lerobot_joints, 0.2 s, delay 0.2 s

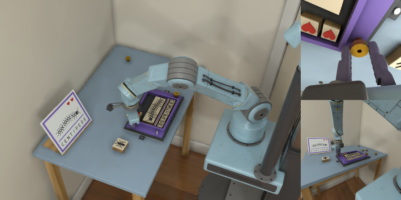R joints -43 48 -39 105 30 49 110, 547 142 49, 0 0 -100, -59 80 0, 25. Torso joints 461. Base. Camera 34 1140 1331, 27 -64 -72, -92 -39 0
{"j1.pos": -42.6, "j2.pos": 48.2, "j3.pos": -38.5, "j4.pos": 105.2, "j5.pos": 30.3, "j6.pos": 49.4, "j7.pos": 110.3, "grip.pos": 35, "t1.pos": 461.4, "forward.pos": 0.0, "left.pos": 0.0, "turn_left.pos": 0.0}

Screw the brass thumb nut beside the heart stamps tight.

{"j1.pos": -43.2, "j2.pos": 48.6, "j3.pos": -39.2, "j4.pos": 105.2, "j5.pos": 30.8, "j6.pos": 49.2, "j7.pos": 111.7, "grip.pos": 49, "t1.pos": 461.3, "forward.pos": 0.0, "left.pos": 0.0, "turn_left.pos": 0.0}
